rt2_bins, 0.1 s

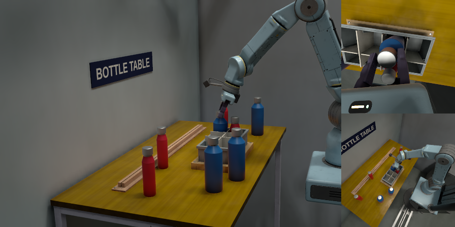R 520 35 167, 38 13 -91, 32 -95 0, 40. Base. Camera 89 1539 515, 38 -90 -22, -92 -38 -4

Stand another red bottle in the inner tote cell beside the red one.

0 129 129 139 128 128 129 115 128 128 128
